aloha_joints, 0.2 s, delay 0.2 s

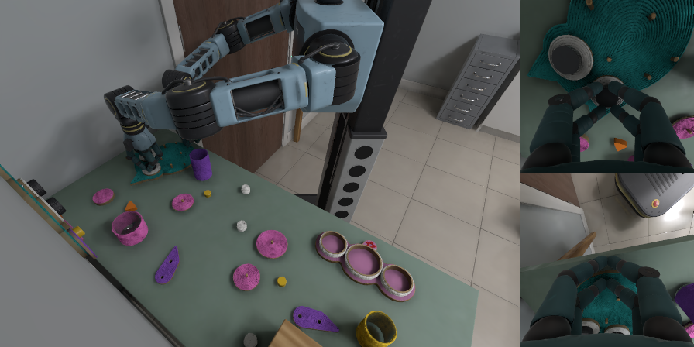R joints 69 12 -87 80 -110 85 115, 465 9 24, 1 0 -100, -69 72 0, 0, tips 19 -6 130, 19 7 130, -19 6 129, -19 -7 129. L joints 85 22 -104 64 -87 73 -156, 572 140 38, 0 0 -100, -95 32 0, 7, tips 20 9 130, 19 -14 131, -19 -9 128, -19 13 130. Torso joints 667. Base. Camera 208 746 618, 1 -70 -72, -100 -1 -1
[1.484, 0.385, -1.822, 1.114, -1.521, 1.276, -2.730, 0.06, 0.020, 0.009, 0.130, 0.019, -0.014, 0.131, -0.019, -0.009, 0.128, -0.019, 0.013, 0.130, 1.205, 0.202, -1.513, 1.398, -1.928, 1.488, 2.004, 0.00, 0.019, -0.006, 0.130, 0.019, 0.007, 0.130, -0.019, 0.006, 0.129, -0.019, -0.007, 0.129, 0.667, 0.000, 0.000, 0.000]

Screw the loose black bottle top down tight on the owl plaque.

[1.513, 0.404, -1.813, 1.148, -1.513, 1.302, -2.723, 0.24, 0.019, 0.022, 0.132, 0.019, -0.021, 0.132, -0.019, -0.023, 0.131, -0.019, 0.021, 0.131, 1.228, 0.219, -1.496, 1.434, -1.906, 1.524, 2.014, 0.00, 0.019, -0.005, 0.130, 0.019, 0.004, 0.129, -0.019, 0.005, 0.129, -0.019, -0.005, 0.130, 0.666, 0.000, 0.000, 0.000]
